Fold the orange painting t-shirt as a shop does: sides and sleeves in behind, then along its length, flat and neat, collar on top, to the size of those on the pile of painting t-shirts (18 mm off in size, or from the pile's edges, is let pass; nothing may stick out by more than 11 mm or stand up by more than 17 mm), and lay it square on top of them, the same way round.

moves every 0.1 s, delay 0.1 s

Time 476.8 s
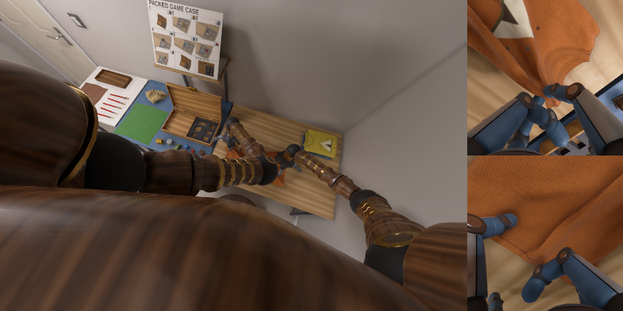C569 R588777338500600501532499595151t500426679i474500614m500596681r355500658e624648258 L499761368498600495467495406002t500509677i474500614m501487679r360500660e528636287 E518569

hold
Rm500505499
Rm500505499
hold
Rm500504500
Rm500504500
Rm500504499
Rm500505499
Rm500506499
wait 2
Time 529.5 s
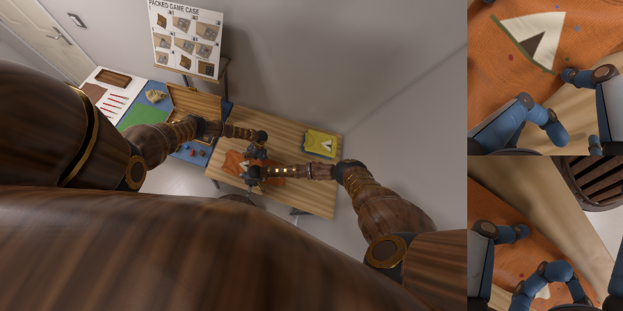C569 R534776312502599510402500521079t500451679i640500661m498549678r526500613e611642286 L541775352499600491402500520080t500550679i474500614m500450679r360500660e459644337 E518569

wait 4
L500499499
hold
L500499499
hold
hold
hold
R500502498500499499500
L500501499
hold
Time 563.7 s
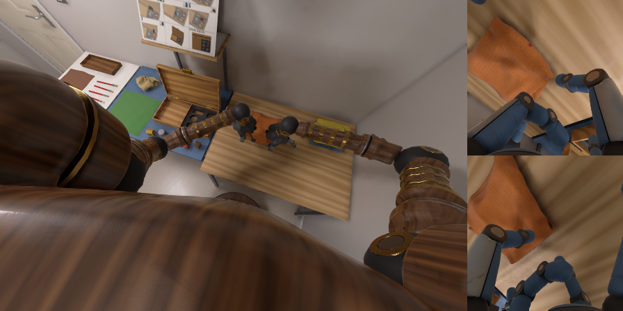C569 R562715360498596526468524408055t500463679i640500661m500537679r526500613e643614284 L522715374517597520468525408055t500538679i474500614m500463679r360500660e416654316 E518569

Re493523484
hold
hold
hold
R502499506499500500500 L502499505499500501500
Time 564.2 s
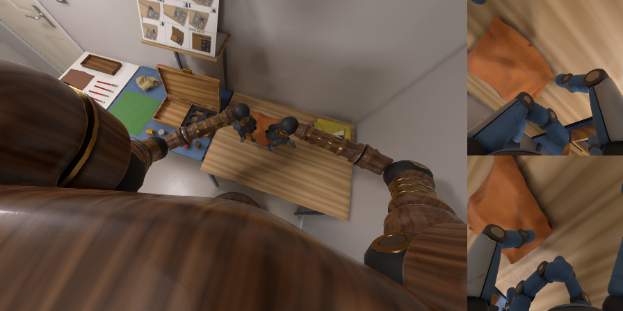C569 R562715360498596526468524408055t500463679i640500661m500537679r526500613e641623278 L522715374516597520468525408055t500538679i474500614m500463679r360500660e416654316 E518569

R504499512498499501500 L505499512498500501500
R506499517497500501500 L507500518497500501500
R507499521497500501500 L508500520496500501500
R508499524496500501500 L509499523496500501500
R508499526496500502500 L510499526497500501500e518486528
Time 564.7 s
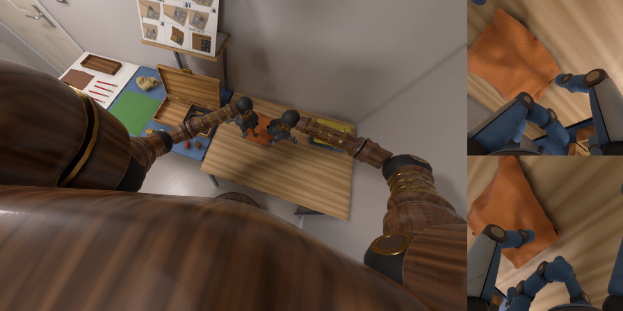C569 R564715368497597522468520407055t500463679i640500661m500537679r526500613e640620283 L525716381514598515468519407055t500538679i474500614m500463679r360500660e422652323 E518569

R509499528496500502500 L510499528497500501500e520483530
R510498530496500501500 L511499529496500501500e523482529
R511498531496500501500 L512499530496500501500e525481529
R511500531496500502500 L512499531496500501500e527480528
R510502530497500501500 L512501530497500501500e529480525
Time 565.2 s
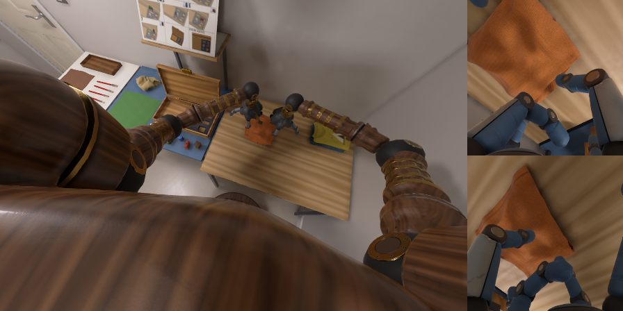C569 R570715384494599513468511406055t500463679i640500661m500537679r526500613e634616294 L531716396511599507467510406055t500538679i474500614m500463679r360500660e434643338 E518569

R510504529497500501500 L512504529497500501500e530480522
R510506527497500501500 L511507527497500501500e532481520
R510508525497500500500 L510508525498499500500e532483517
R509508523 L509507522498500500500
R507507520499500500500 L507507519499500500500
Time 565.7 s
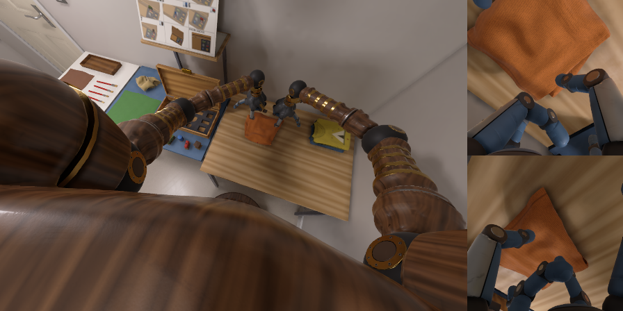C569 R575719399492600505468502405055t500463679i640500661m500537679r526500613e622613305 L538719412509600499468502405055t500538679i474500614m500463679r360500660e449633349 E518569

R506506515499500500500 L506506515499500501500
R504504511499501499500 L504504512
R502502506 L502502506
hold
hold
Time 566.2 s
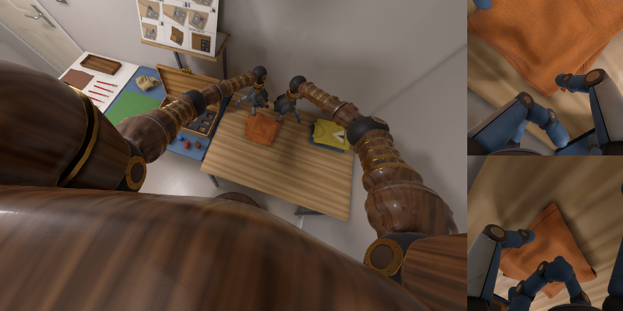C569 R578722407492600502467500405055t500463679i640500661m500537679r526500613e612613312 L541723420508600497467499405055t500538679i474500614m500463679r360500660e461627352 E518569

hold
hold
hold
R498505501 L498505501
R497510504 L497511504
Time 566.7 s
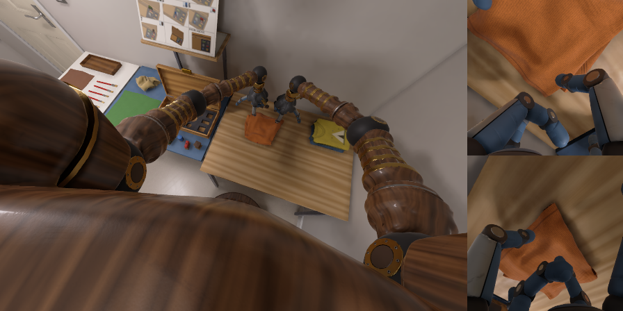C569 R578722408492600503467500406055t500463679i640500661m500537679r526500613e612613312 L541722420508600497467500405055t500538679i474500614m500463679r360500660e461627353 E518569

R497516504 L497516504
R497519503 L497518504
R498521501 L499520501
R500520500 L499520499
R500517498 L499517498
